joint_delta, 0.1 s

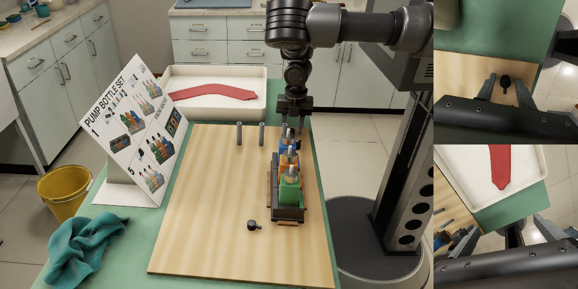R joints 138 26 -126 128 -55 27 -156, 420 -201 274, 0 0 -100, -31 -95 0, 110. L joints 96 0 -121 117 -59 -8 -78, 377 50 27, 0 0 -100, -98 19 0, 41. Torso joints 744. Camera 577 1007 668, 4 -81 -59, -100 -3 -4

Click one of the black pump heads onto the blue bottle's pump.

L500500500500500500500460
